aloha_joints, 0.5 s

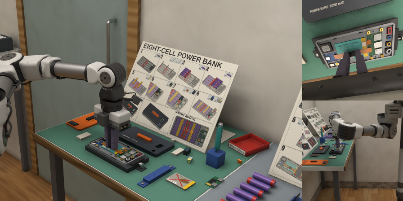R joints -69 98 78 128 75 94 104, 602 22 889, -2 -2 -100, 26 -96 1, 15. Torso joints 539. Base. Camera 132 -912 1466, 51 77 -38, 84 -53 3
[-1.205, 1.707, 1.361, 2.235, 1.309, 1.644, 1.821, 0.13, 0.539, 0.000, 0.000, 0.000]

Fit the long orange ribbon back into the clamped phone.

[-1.205, 1.706, 1.363, 2.235, 1.310, 1.644, 1.821, 0.27, 0.539, 0.000, 0.000, 0.000]
